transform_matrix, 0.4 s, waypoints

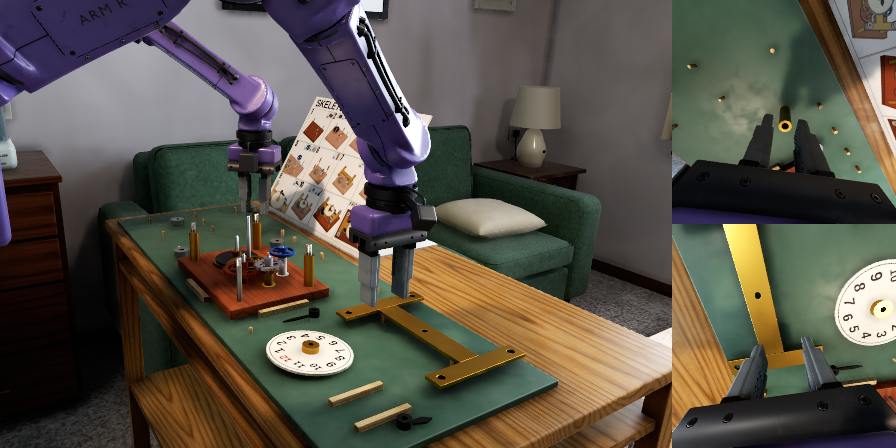R 561 -249 857, 0 0 -100, -100 0 0, 44. L 569 194 868, 0 1 -100, 71 -70 -1, 28. Base. Camera 109 -820 1179, 52 80 -30, 84 -54 3
right matrix: 0.003 -1.000 -0.003 0.561 -1.000 -0.003 0.001 -0.249 -0.001 0.003 -1.000 0.857; gripper: 0.044
left matrix: 0.700 0.714 -0.003 0.569 0.714 -0.700 0.006 0.194 0.002 -0.006 -1.000 0.868; gripper: 0.028
base: 0.000 0.000 0.000

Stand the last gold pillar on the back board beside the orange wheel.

right matrix: 0.003 -1.000 0.000 0.579 -1.000 -0.003 -0.004 -0.315 0.004 0.000 -1.000 0.843
left matrix: 0.700 0.714 -0.002 0.570 0.714 -0.700 0.007 0.194 0.004 -0.006 -1.000 0.849
